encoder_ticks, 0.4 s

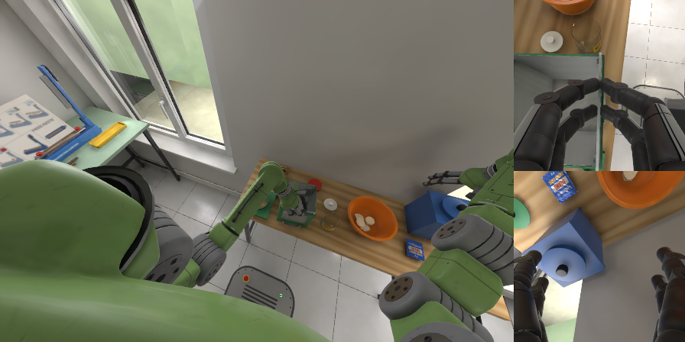R joints 30 41 46 19 142 115 50, 633 -514 313, 18 -10 -98, 47 89 0, 126, tips 18 -74 147, 18 74 147, -18 74 147, -18 -74 147. L joints -16 -34 70 69 64 -108 61, 430 -34 192, 10 -54 -84, -99 -13 -3, 0, tips 18 7 146, 18 -7 146, -18 -8 146, -18 8 146. Torso joints 827. Base. Head 22 55. Camera 101 25 863, 53 22 -82, 38 -93 0
2389,2509,2576,2263,3669,3354,2615,126,18,-74,147,18,74,147,-18,74,147,-18,-74,147,1862,1657,2848,2833,2773,823,2747,0,18,7,146,18,-7,146,-18,-8,146,-18,8,146,827,0,0,2048,2301,2669

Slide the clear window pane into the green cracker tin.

2389,2509,2575,2263,3669,3354,2615,126,18,-74,147,18,74,147,-18,74,147,-18,-74,147,1861,1658,2845,2832,2771,826,2745,126,18,71,147,18,-74,147,-18,-74,147,-18,74,146,827,0,0,2048,2301,2669
